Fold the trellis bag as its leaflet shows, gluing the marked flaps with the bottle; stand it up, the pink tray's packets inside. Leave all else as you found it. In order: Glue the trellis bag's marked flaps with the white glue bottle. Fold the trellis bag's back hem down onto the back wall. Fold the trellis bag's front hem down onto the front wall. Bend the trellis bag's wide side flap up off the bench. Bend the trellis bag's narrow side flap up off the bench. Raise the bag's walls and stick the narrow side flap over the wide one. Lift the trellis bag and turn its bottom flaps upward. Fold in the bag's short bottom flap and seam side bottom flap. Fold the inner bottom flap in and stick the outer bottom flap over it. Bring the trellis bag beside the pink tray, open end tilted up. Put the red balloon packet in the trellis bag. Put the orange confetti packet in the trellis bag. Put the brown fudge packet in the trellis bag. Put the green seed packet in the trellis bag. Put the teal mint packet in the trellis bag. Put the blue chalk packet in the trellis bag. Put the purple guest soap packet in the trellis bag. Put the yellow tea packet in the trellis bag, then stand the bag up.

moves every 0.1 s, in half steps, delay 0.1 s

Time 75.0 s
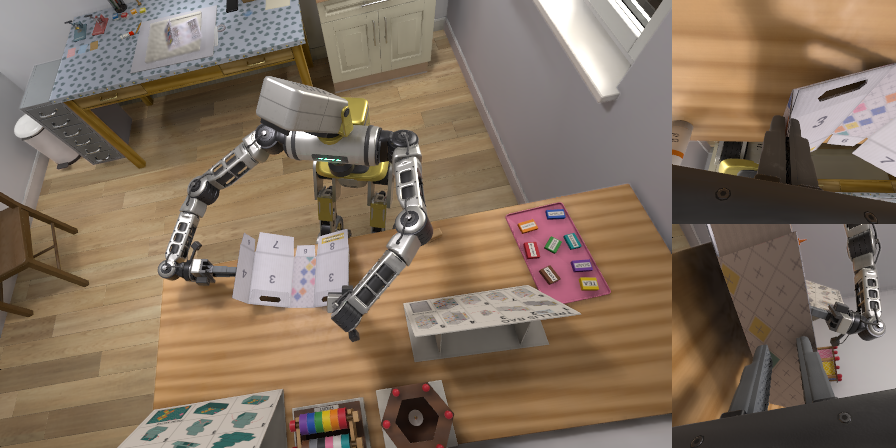C562 R376765347598517497517401500024e343747417 L466771328492586550401489503001e517719355

L500500500500500500523
R500500500
hold
hold
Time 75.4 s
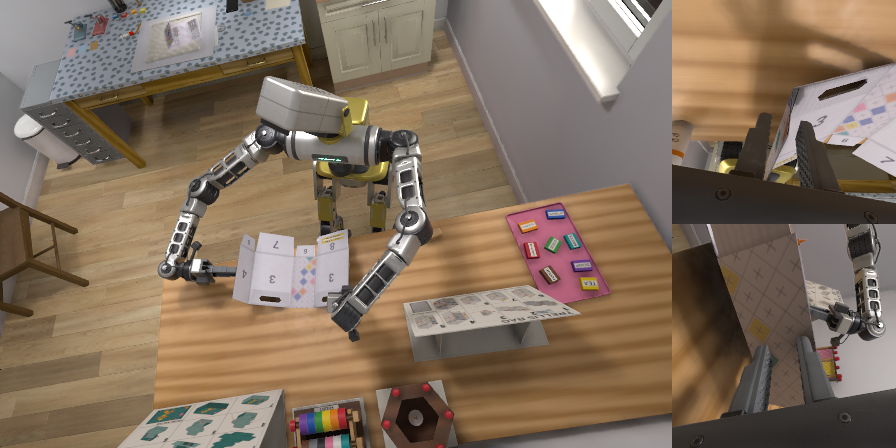C562 R376765347598517497517401500024e343747417 L466771328492586550401489503024e516719355

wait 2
L500498500498498500500
L501484504495496509500
R500502500500500502500 L504470512491494520500
R500512498500500514500 L510464525485490531500
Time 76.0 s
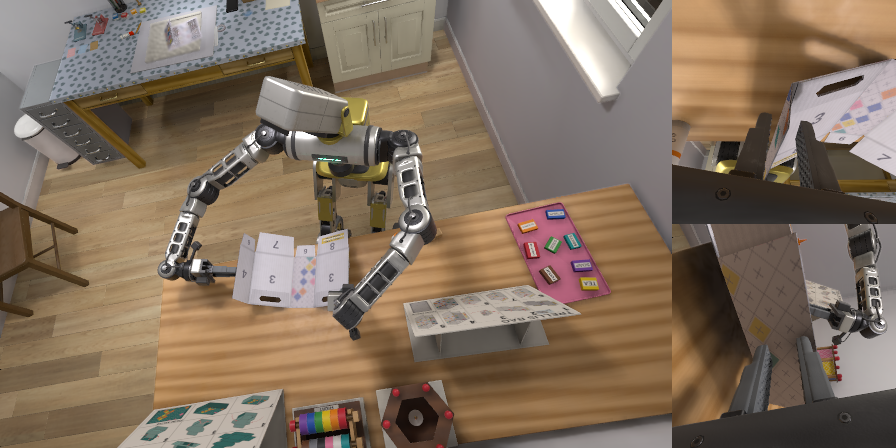C562 R376765347598517497517402500024e343747417 L466769328488587548401485502024e519718355

R498522498500500528500 L518468536482488537500
R496526499500500536500 L531480542478486542500
R495528497500500536500 L537498545479486544500
R497528496501500534500 L533516543479486544500
